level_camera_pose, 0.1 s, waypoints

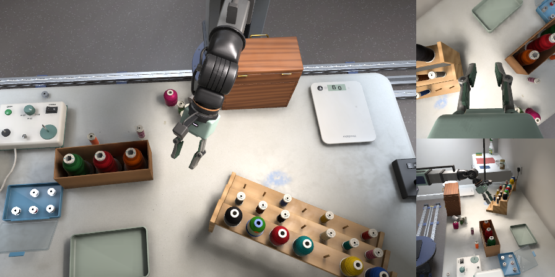R -31 813 322, -31 81 -50, -85 0 53, 39. Camera 1003, 3 91 42, 100 -3 0
R492703331469581450415500553039

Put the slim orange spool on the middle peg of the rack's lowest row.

R469707344468581451416500554039
